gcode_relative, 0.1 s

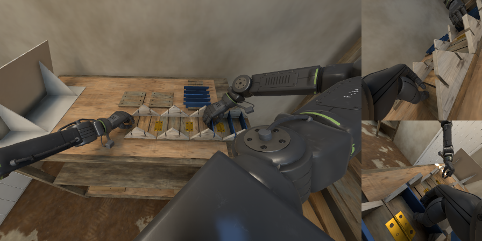R 278 -418 44, 1 3 -100, 50 86 3, 14, tips 14 26 104, 17 54 105, 3 52 105, -10 52 102, -24 54 91. L 535 -163 37, 10 -41 -91, -22 88 -42, 0, tips 13 -30 104, 13 -49 105, 5 -37 62, -8 -34 56, -18 -33 50. Base. Head -44 50. Camera 106 -56 526, 46 -44 -77, -70 -72 0

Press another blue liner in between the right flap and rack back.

T1 G91 G1 X0.1 Y0.1 Z9.7 A0.0 B0.0 C0.0 S14.1
T2 G91 G1 X0.0 Y0.0 Z0.0 A0.0 B0.0 C0.0 S13.1
